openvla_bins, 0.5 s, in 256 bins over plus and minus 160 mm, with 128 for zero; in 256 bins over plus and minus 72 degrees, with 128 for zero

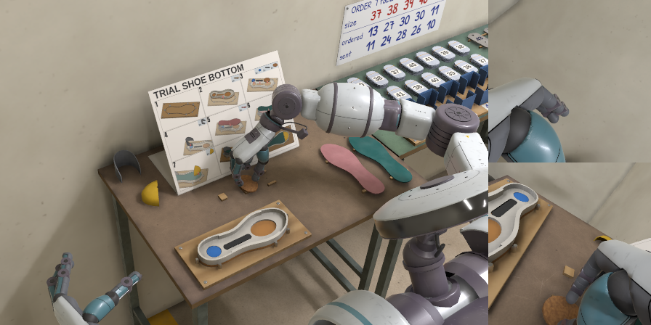R 11 45 1772, -3 74 67, -90 26 -34, 13, tips 21 35 153, 23 82 155, 9 54 87. L -283 213 1228, 26 -63 73, 97 20 -17, 119, tips 21 13 152, 30 -130 154, 6 -130 154. Base. Camera 1249, 3 -74 -67

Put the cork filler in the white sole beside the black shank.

129 121 120 128 130 130 0 128 128 128 128 128 128 128 128 123 128 128 128 128 128 128 255 128 128 128 128 128 128 128 128 128 128 128 128
